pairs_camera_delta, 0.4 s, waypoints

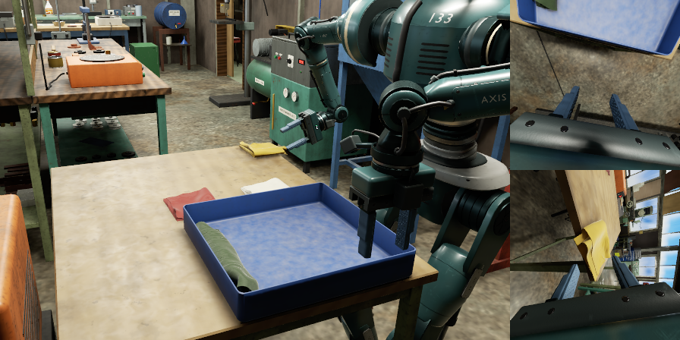R 110 -107 1586, -87 45 -21, -31 -82 -48, 60. L 192 110 688, -2 93 36, 93 -12 36, 57. Base. Camera 518, 2 -93 -37

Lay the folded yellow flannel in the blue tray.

R: position x=+1 y=+7 z=+3 rotation rx=-0.6 ry=-0.6 rz=+1.4 | L: position x=+0 y=+0 z=+0 | base forward=+0 left=+0 turn_left=+0.0
